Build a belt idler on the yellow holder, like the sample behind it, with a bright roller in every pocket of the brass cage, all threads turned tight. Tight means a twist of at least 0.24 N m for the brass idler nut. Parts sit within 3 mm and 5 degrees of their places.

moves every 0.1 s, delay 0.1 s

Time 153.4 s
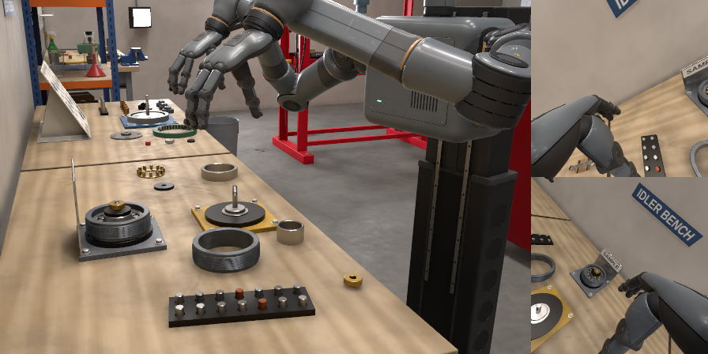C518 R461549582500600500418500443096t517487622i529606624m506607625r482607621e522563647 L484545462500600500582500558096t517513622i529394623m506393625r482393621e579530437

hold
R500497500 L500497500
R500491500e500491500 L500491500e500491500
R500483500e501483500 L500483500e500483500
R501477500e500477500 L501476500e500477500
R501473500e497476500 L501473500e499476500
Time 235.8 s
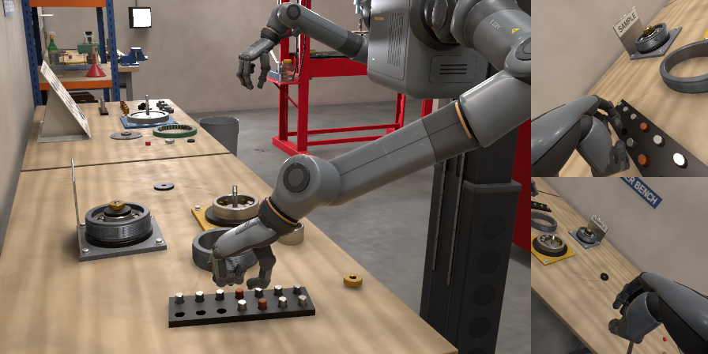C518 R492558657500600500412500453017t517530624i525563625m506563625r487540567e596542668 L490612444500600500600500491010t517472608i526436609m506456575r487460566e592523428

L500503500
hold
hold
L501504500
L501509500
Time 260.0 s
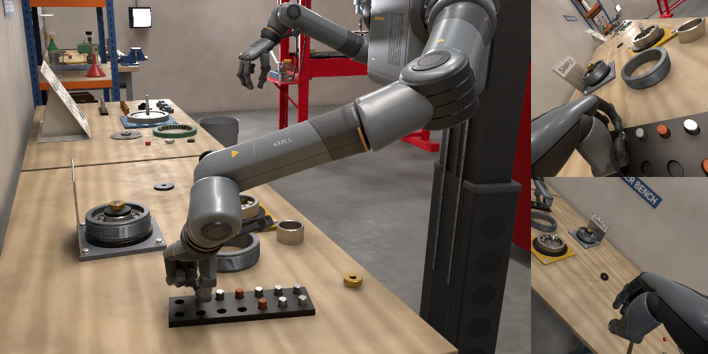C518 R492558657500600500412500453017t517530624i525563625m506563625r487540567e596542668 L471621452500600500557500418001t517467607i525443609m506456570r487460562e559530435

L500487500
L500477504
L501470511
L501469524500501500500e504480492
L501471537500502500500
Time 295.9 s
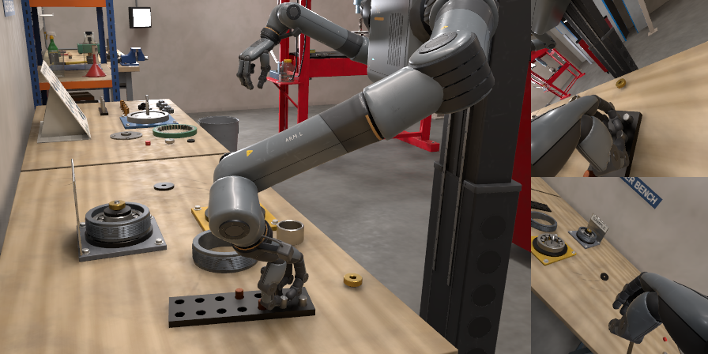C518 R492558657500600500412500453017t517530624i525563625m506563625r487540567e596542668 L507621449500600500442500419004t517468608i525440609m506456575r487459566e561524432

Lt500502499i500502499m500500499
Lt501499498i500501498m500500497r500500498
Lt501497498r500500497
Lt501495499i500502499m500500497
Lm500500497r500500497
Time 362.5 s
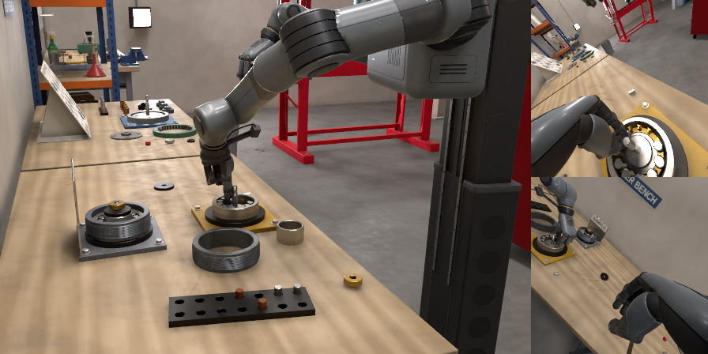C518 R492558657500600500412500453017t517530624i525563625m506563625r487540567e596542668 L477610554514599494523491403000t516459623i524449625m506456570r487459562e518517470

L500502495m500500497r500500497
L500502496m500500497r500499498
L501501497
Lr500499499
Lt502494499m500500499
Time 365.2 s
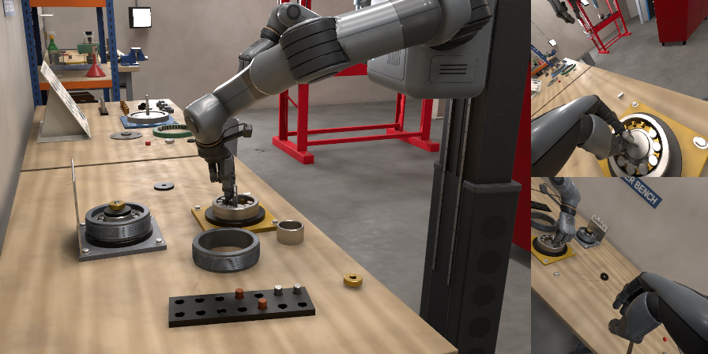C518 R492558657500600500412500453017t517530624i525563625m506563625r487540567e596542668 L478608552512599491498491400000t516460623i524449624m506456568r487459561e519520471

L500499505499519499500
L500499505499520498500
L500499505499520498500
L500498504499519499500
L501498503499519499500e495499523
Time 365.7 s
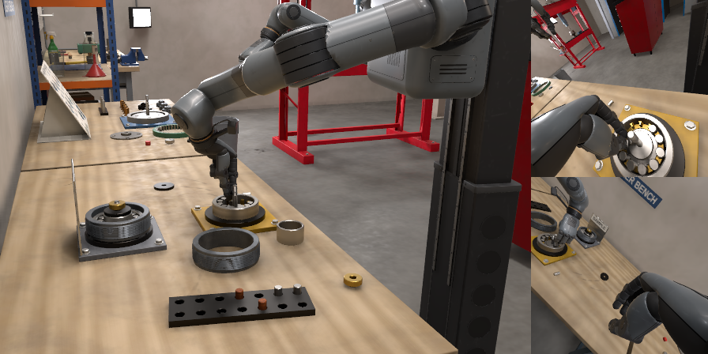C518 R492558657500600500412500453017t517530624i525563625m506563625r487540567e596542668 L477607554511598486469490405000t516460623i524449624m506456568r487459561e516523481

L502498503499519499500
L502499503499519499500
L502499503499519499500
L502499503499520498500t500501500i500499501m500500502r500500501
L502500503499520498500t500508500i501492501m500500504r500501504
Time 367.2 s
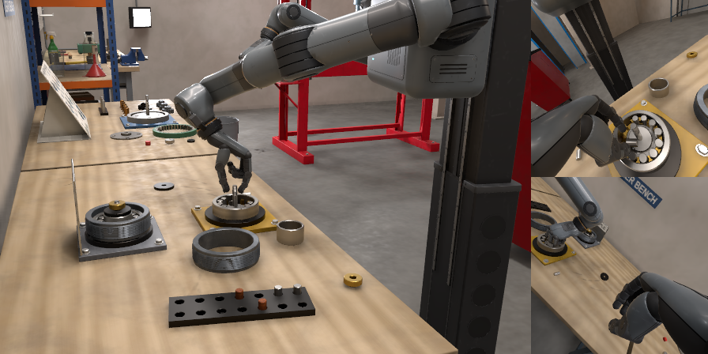C518 R492558657500600500412500453017t517530624i525563625m506563625r487540567e596542668 L481607557496597476401492487008t516471624i525437625m506456575r487460566e516524514

hold
hold
L502502498499504498500
L505504497499508496500
L506505496499510494500
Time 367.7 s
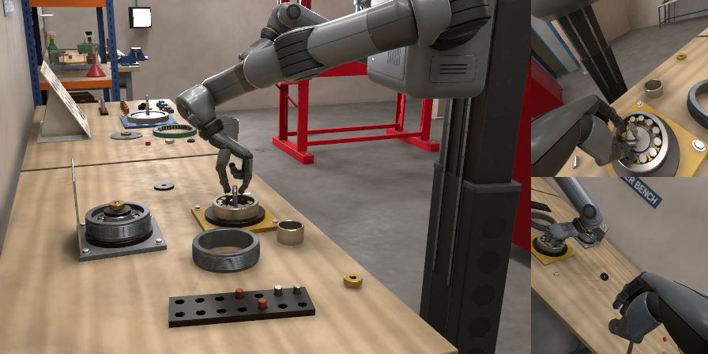C518 R492558657500600500412500453017t517530624i525563625m506563625r487540567e596542668 L482607556496597476400495494007t516470624i525437625m506456575r487460566e517525515

L505505496498509495500
L503505498499505497500
L501504499499502499500
hold
hold
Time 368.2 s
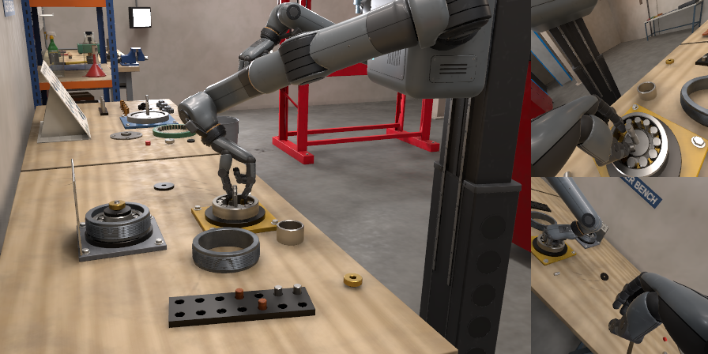C518 R492558657500600500412500453017t517530624i525563625m506563625r487540567e596542668 L483610555500597474400501505007t516470624i525437625m506456575r487460566e519527521

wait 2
L500501500
hold
L501501499
hold
L500501499
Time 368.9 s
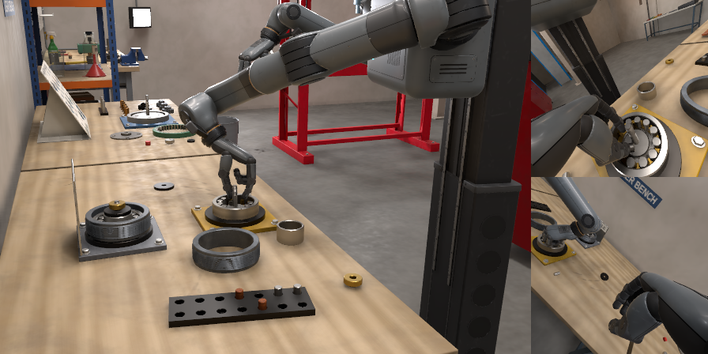C518 R492558657500600500412500453017t517530624i525563625m506563625r487540567e596542668 L483610555500596474400501505007t516470624i525437625m506456575r487460566e520528522

L500501500
L501501500
L502501500
L502501500
L502501500
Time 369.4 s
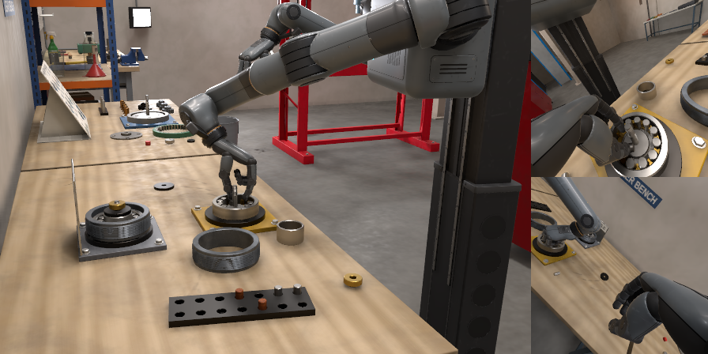C518 R492558657500600500412500453017t517530624i525563625m506563625r487540567e596542668 L484610554499596474400501505007t516470624i525437625m506456575r487460566e520528521

L503501500t501500500
hold
L503501499
L503500499
L503501499t500498499
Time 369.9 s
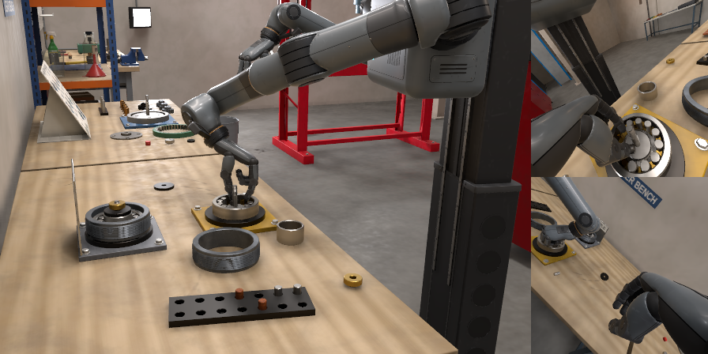C518 R492558657500600500412500453017t517530624i525563625m506563625r487540567e596542668 L485610555499596474400500505009t517472624i525437625m506456575r487460566e519528519

L503501499t500497499
L503500499t500497499
L503500499
hold
L502501499t499499500
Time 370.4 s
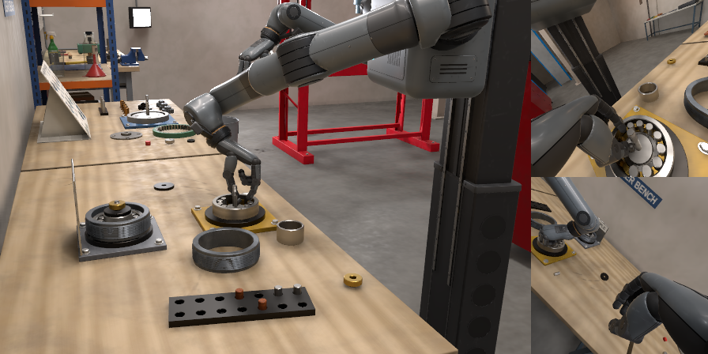C518 R492558657500600500412500453017t517530624i525563625m506563625r487540567e596542668 L486610554499597474400501505006t517469623i525437625m506456575r487460566e518528517

L502501499t499500501
L502500499
hold
hold
hold
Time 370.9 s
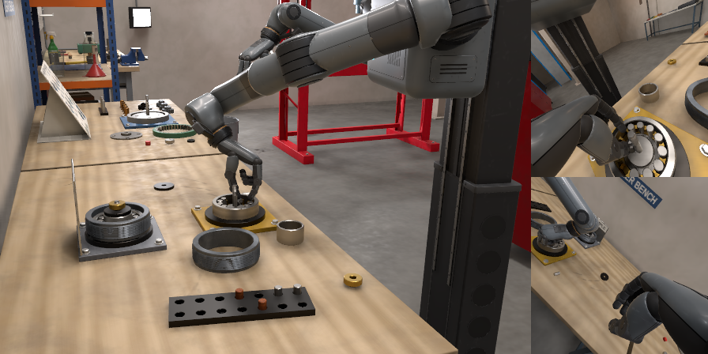C518 R492558657500600500412500453017t517530624i525563625m506563625r487540567e596542668 L487610554499597474400501505006t517469624i525437625m506456575r487460566e518528516

L500501500
L500500500t500501500
L500499500
L500497500
L500496500
L499496501498501502500
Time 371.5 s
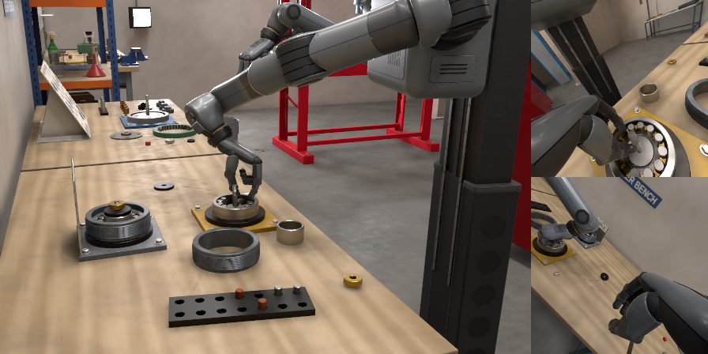C518 R492558657500600500412500453017t517530624i525563625m506563625r487540567e596542668 L487610554500597474400501505007t517470624i525437625m506456575r487460566e518527515

L498498504494503506500
L497500506492504509500
L496501507491504509500
L496500505492503507500
L497500502496501504500
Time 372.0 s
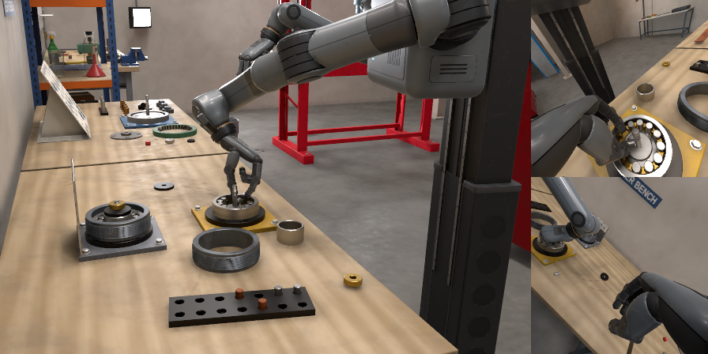C518 R492558657500600500412500453017t517530624i525563625m506563625r487540567e596542668 L485609556490593466401492509007t517470624i525437625m506456575r487460566e519526520

L499500500
hold
hold
hold
hold
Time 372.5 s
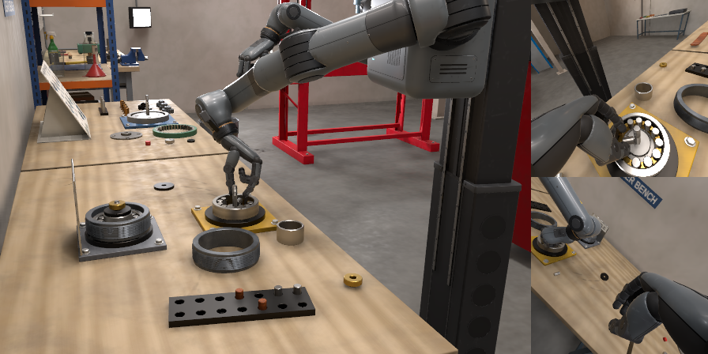C518 R492558657500600500412500453017t517530624i525563625m506563625r487540567e596542668 L484609556484591461401488511007t517470624i525437625m506456575r487460566e519526522

L500501499
L500504498
L500506498
L500506498
L499505498
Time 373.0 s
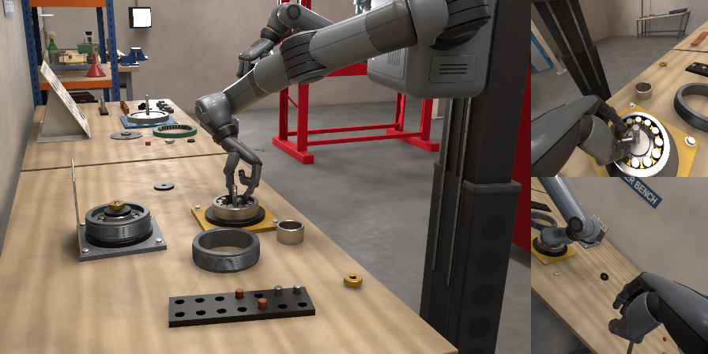C518 R492558657500600500412500453017t517530624i525563625m506563625r487540567e596542668 L484610556485591461401488511007t517470624i525437625m506456575r487460566e520527523

L499505499
L500505499
L500505499
L500504500e504506501
L500503500
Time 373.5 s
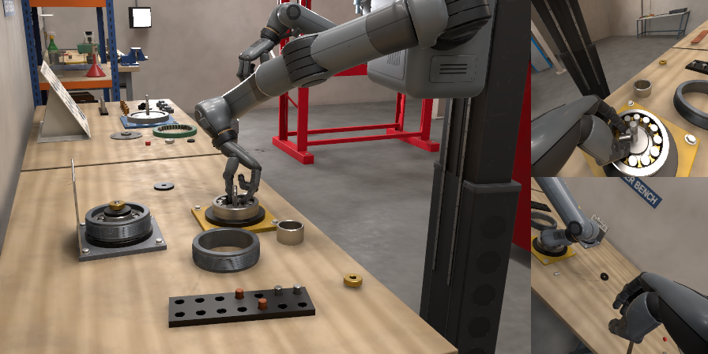C518 R492558657500600500412500453017t517530624i525563625m506563625r487540567e596542668 L484613555485591461401488511007t517470624i525437625m506456575r487460566e521529524

L500503500
hold
hold
L500500500
hold
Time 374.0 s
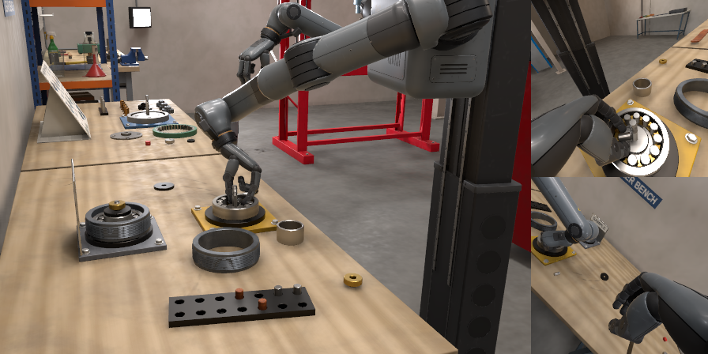C518 R492558657500600500412500453017t517530624i525563625m506563625r487540567e596542668 L484614555485591461401488511007t517470624i525437625m506456575r487460566e522531525

hold
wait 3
Lt500494500
hold
Lt500494500
Lt500494500
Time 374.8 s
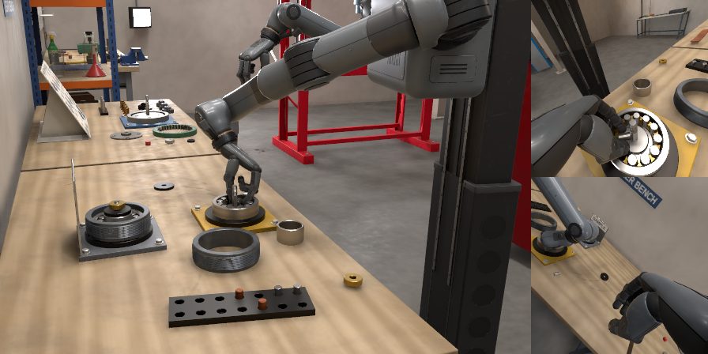C518 R492558657500600500412500453017t517530624i525563625m506563625r487540567e596542668 L484614555484591461401488511004t517467624i525437625m506456575r487460566e522530524

Lt500493499
L501501500t500492499
Lt501494498i500504499
Lt501491497i499508498m500500497r500500498
Lr500500497
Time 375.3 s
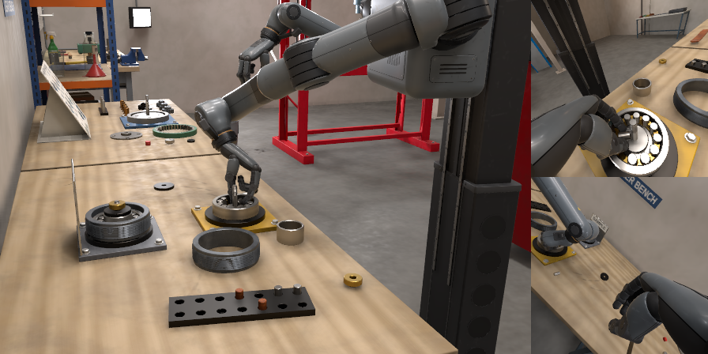C518 R492558657500600500412500453017t517530624i525563625m506563625r487540567e596542668 L484614555484591461401488511001t516464625i525437625m506456575r487460566e522530524

Lt501491497m500500497
Lm500500497r500500497
Lm500500497r500500497
hold
Lm500500497r500500497
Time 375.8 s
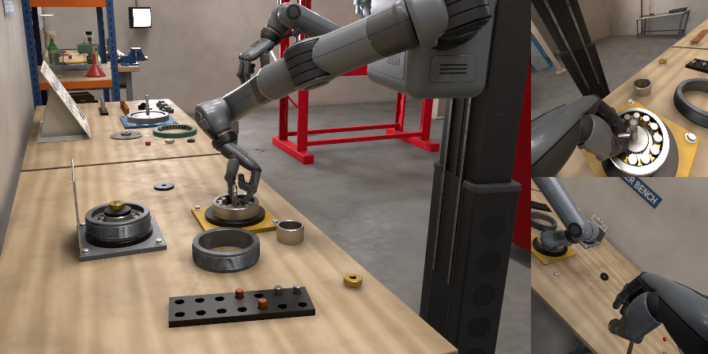C518 R492558657500600500412500453017t517530624i525563625m506563625r487540567e596542668 L484614556484591461401488511000t516464624i525439625m506456570r487460562e522530524

hold
L501500500
L501499500m500500498r500499499
L501497500t502493498i500505498
L501496500t502495499i500504499m500500499r500498500
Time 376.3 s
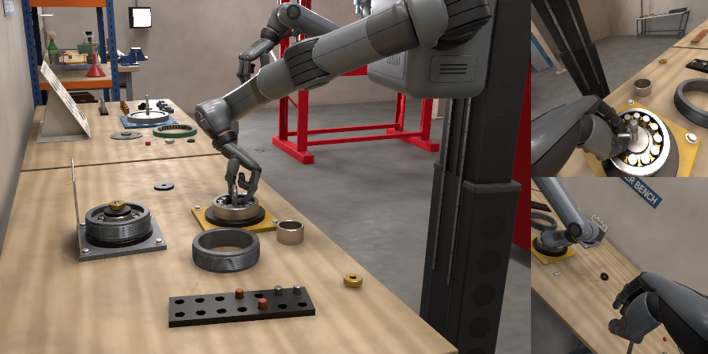C518 R492558657500600500412500453017t517530624i525563625m506563625r487540567e596542668 L484614556484591461401488511000t516463624i525439625m506456567r487460559e522530524

L500494500m500500501r500499501
L500493501m500500502r500500502
L501490501m500500502
L501488501
L500489501
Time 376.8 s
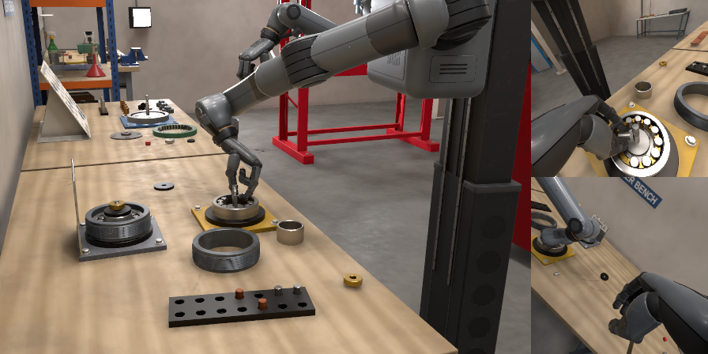C518 R492558657500600500412500453017t517530624i525563625m506563625r487540567e596542668 L484610556485591461401488511000t516463624i525438625m506456567r487459560e520529522

hold
hold
hold
L501492500
L500484500
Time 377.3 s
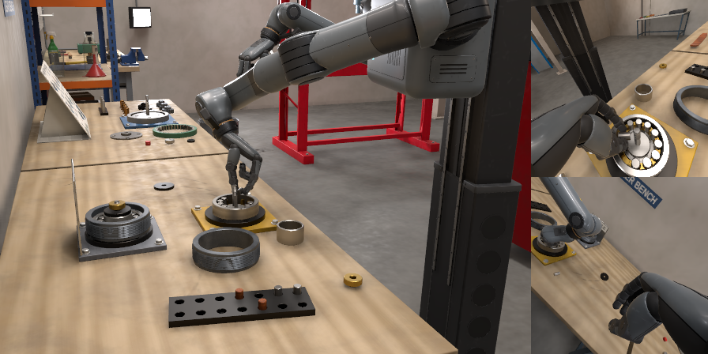C518 R492558657500600500412500453017t517530624i525563625m506563625r487540567e596542668 L484607556484591461401488511000t516463624i525438625m506456568r487459560e519527520

L498482503504495498500
L497483506508490496500
L495486509510487496500e495490494
L494490512510486496500e497488499
L494493514511485497500e497493498
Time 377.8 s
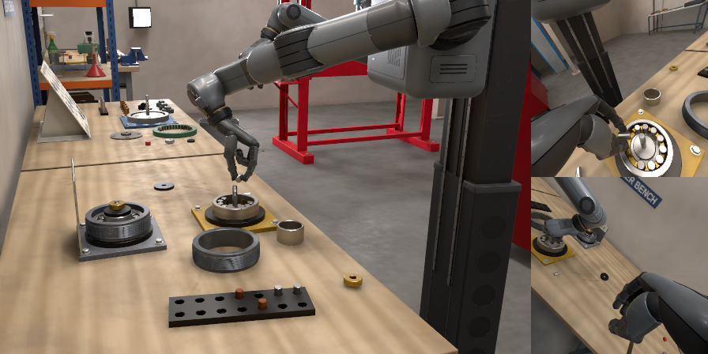C518 R492558657500600500412500453017t517530624i525563625m506563625r487540567e596542668 L484599559492595469400491498000t516463624i525438625m506456568r487459560e516523516

L495494515512485498500
L495496515512485498500
L495497514512486499500
L495497514512486500500
L495498514512485501500
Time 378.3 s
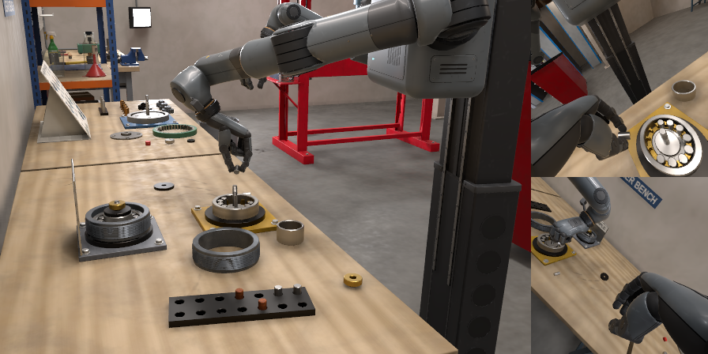C518 R492558657500600500412500453017t517530624i525563625m506563625r487540567e596542668 L481597568502599488404499470000t516463624i525438625m506456568r487459560e515522513

L496499515512485501500
L496499515512485502500i499506498m500500501
L496500514511485503500t502494498e499505478
L496501514511485503500t502493498i499507498m500500499r500500499
L496501514511485504500t502492498i499507498m500500498
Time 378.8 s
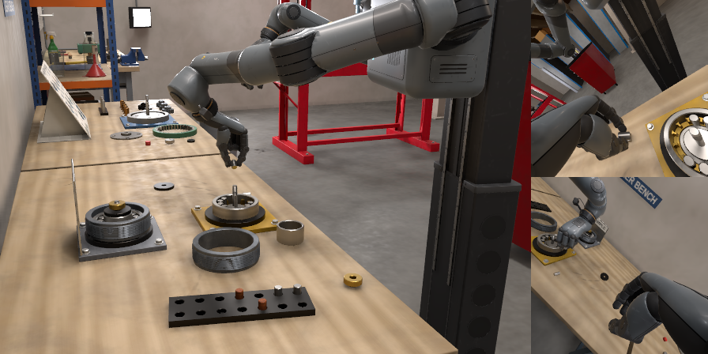C518 R492558657500600500412500453017t517530624i525563625m506563625r487540567e596542668 L478596577499600510416505445000t516463624i525438625m506456568r487459560e515525502

L497502514511485504500r500499498
L497503514511485505500m500500498e507516479
L497504514510485506500t502493498e509516480
L497505514509485507500
L497506514509485507500
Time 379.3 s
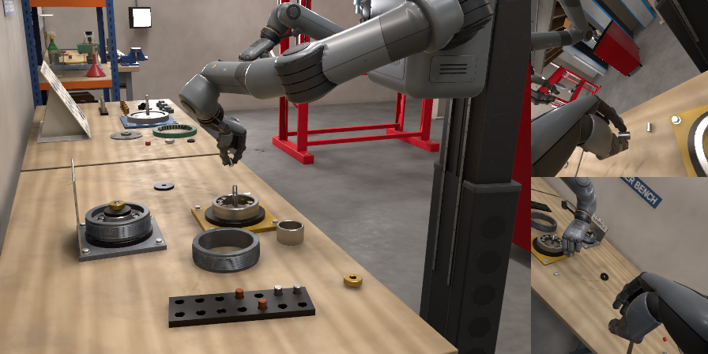C518 R492558657500600500412500453017t517530624i525563625m506563625r487540567e596542668 L476597585486595526434511426000t516463624i525438625m506456566r487458558e518532491

L498507514509485507500
L498508513508485508500
L498509513507485509500
L498510513507484509500
L499511513507485509500
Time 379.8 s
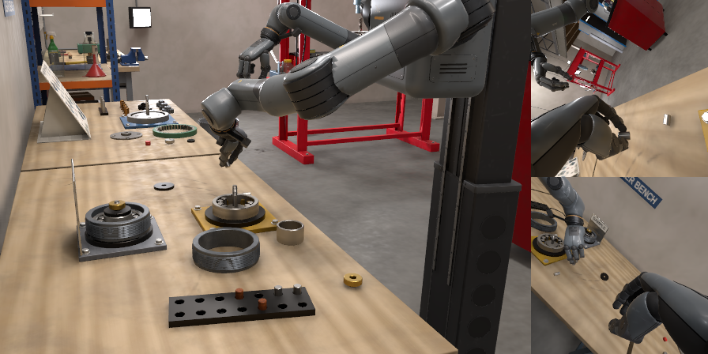C518 R492558657500600500412500453017t517530624i525563625m506563625r487540567e596542668 L473601592465588533455515412000t516463624i525438625m506456565r487458558e521537484

L501512513507485510500
L501513512506485511500
L500512510506485511500
L499514508505484511500
L499516507504483511500
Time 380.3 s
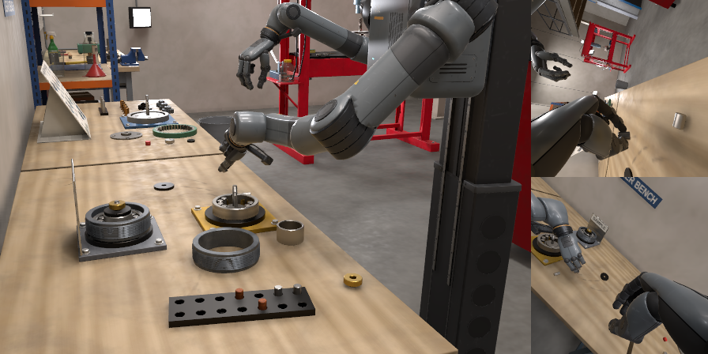C518 R492558657500600500412500453017t517530624i525563625m506563625r487540567e596542668 L472607599442576530477520405000t516463624i525438625m506456565r487458558e537557487

L500517505503484511500
L501518503501486510500e554524540
L501518501500491506500e533512527
L501516500e514504514
L500509500t502494498
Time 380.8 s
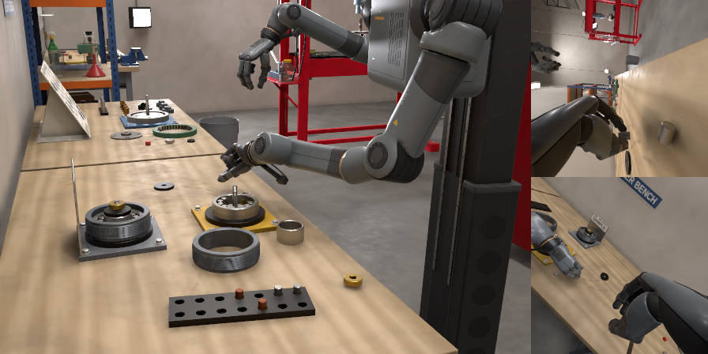C518 R492558657500600500412500453017t517530624i525563625m506563625r487540567e596542668 L472614601426565518497523403000t516463624i525438625m506456565r487458558e563574505

Lt502496499i500505499m500500501r500500501
L501500500500500501500m500500502r500501501
Lt501495499r500501502
Lm500500502
L499500500
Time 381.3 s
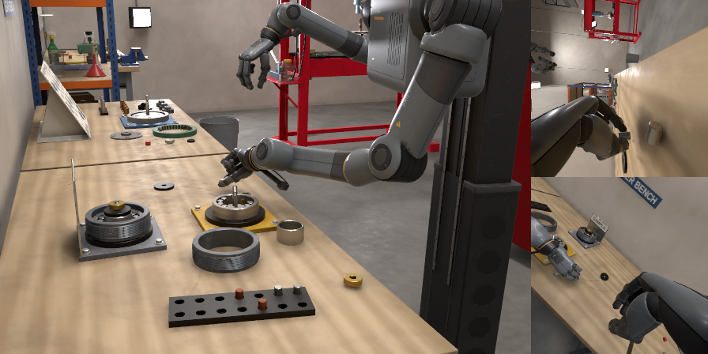C518 R492558657500600500412500453017t517530624i525563625m506563625r487540567e596542668 L472617601425564517498523403000t517464624i525438625m506456567r487459560e565574506

L499503500
L499505500
L500505500
L501503500e496499498
L501503499
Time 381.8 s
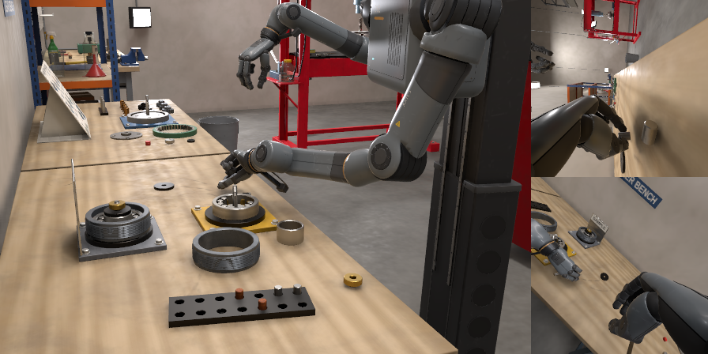C518 R492558657500600500412500453017t517530624i525563625m506563625r487540567e596542668 L472619601425564516498523403000t516463624i525438625m506456568r487459560e565574507

L500504499
L500504500
L500503500
L500503500e497499499
L500503500e496499498
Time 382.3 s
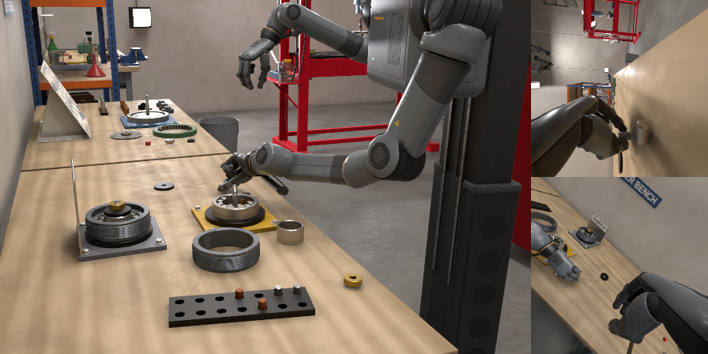C518 R492558657500600500412500453017t517530624i525563625m506563625r487540567e596542668 L472621601425564516498523403000t516463624i525438625m506456568r487459560e564574507

L500503500
hold
L500500500
hold
hold
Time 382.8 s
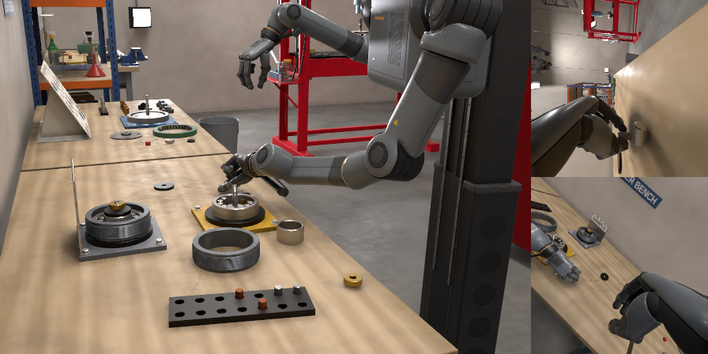C518 R492558657500600500412500453017t517530624i525563625m506563625r487540567e596542668 L472621601425564517498523403000t516463624i525438625m506456568r487459560e563573507

hold
L500500499
hold
Lt502496499i500503499
Lt500499500i500501500
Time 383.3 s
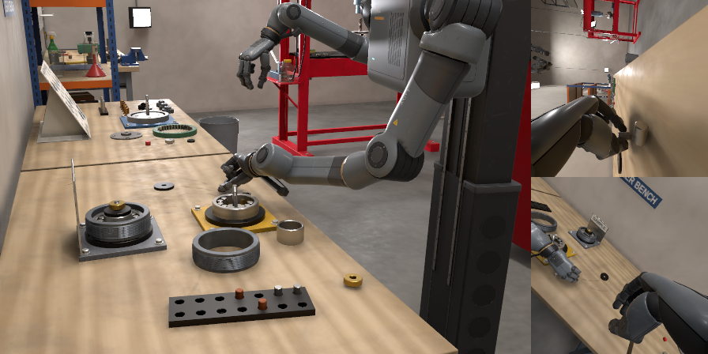C518 R492558657500600500412500453017t517530624i525563625m506563625r487540567e596542668 L472621601425564517498523403000t516463624i525438625m506456568r487459560e563573506

Lt500501500i500499500
Lt500502500i500499500
Lt500502500i500498500
Lt500503500i500497500
Lt500503500
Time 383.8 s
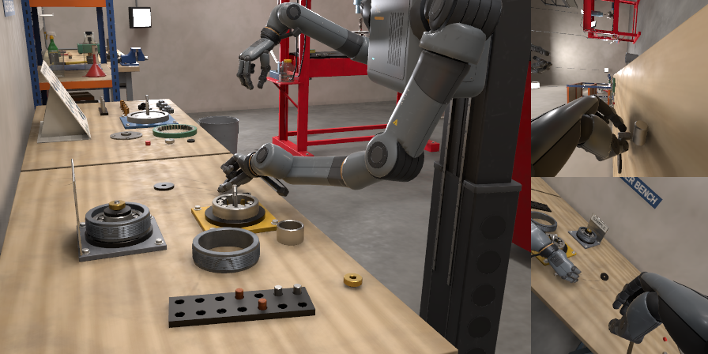C518 R492558657500600500412500453017t517530624i525563625m506563625r487540567e596542668 L472621601425564516498523403002t516465624i525437625m506456568r487459560e563573506

Lt501504500i500501500m500500503r500501503
Lt501504500i500501500m500500505r500501504
Lt501504499m500500505r500501505
hold
Lm500500502
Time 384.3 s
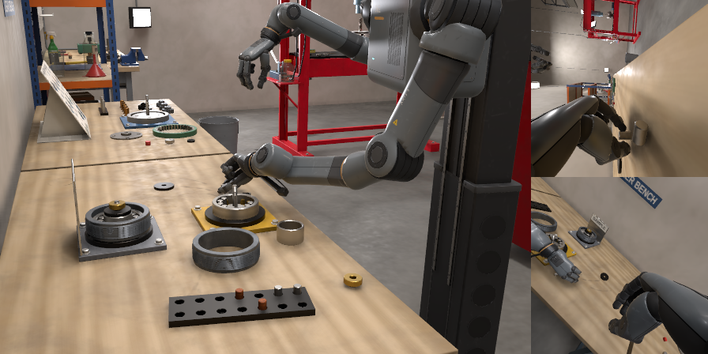C518 R492558657500600500412500453017t517530624i525563625m506563625r487540567e596542668 L472621601425564517498523403008t516470624i525436625m506456573r487460564e563573506

Lt500501500
Lr500500501
Lt500503500i500497499
Lt500504500i500495499
Lt500504500
hold
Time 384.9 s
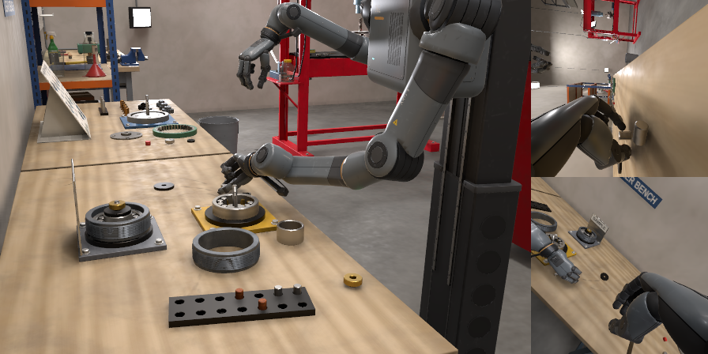C518 R492558657500600500412500453017t517530624i525563625m506563625r487540567e596542668 L472621601425564517498523403014t517475623i525432625m506456575r487460567e563573506

hold
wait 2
L499491500500500497500
L499481500501500494500
L499470499501500491500
L499463499501499488500
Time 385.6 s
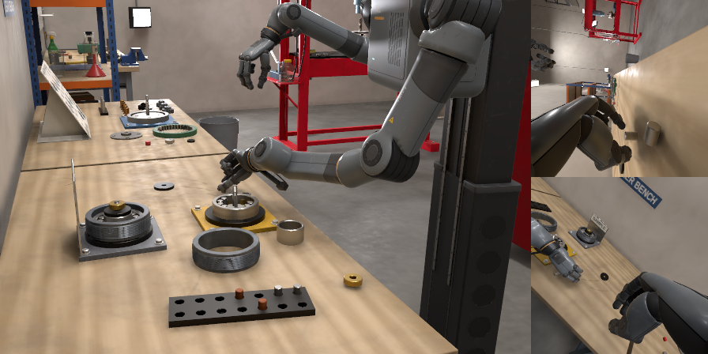C518 R492558657500600500412500453017t517530624i525563625m506563625r487540567e596542668 L472617601427567517499523403016t517476623i526431624m506456575r487460567e559572503

L499453500501499486500
L500448500501500484500
L500446500501500483500
L499445500502500483500
L498446500502499483500
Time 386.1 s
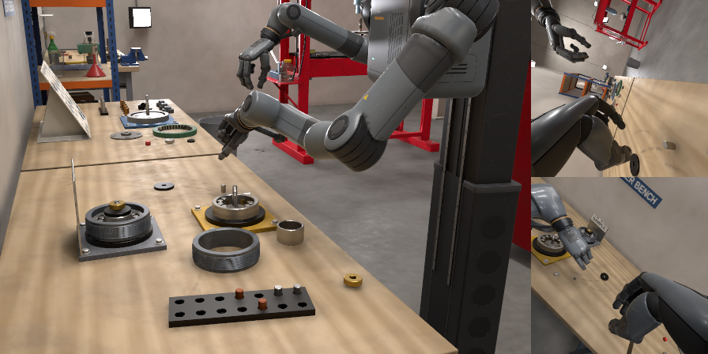C518 R492558657500600500412500453017t517530624i525563625m506563625r487540567e596542668 L471593600447583518507525403016t517476623i526431624m506456575r487460567e539560491

L498449500501499483500
L498473500501500483500
L498501500502500483500
L498527500502499484500
L497541500502499485500
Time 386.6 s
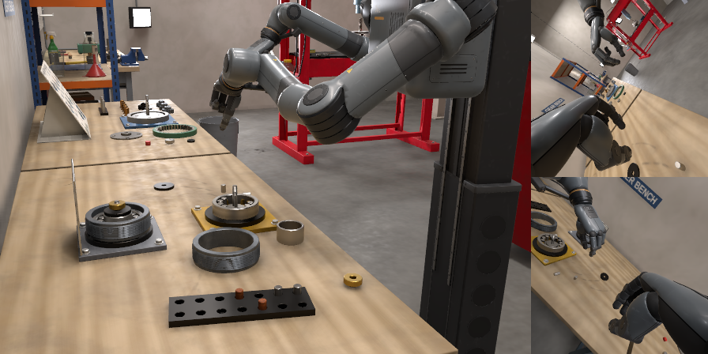C518 R492558657500600500412500453017t517530624i525563625m506563625r487540567e596542668 L471577601474595520516524404016t517476623i526431624m506456575r487460567e528548490

L498542500502499487500
L498534500501499489500
L499519500
hold
L501500499500500500500
